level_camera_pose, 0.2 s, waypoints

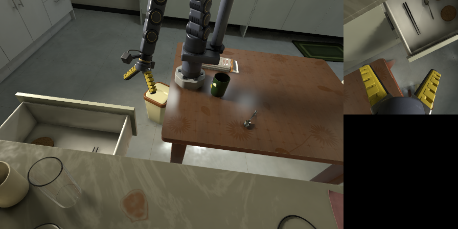R -86 451 524, -21 89 -39, -79 8 61, 88. Camera 739, 5 75 66, 100 -7 0
R479613381479589461421508561088

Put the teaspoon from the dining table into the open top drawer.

R503617373479590462422508562088
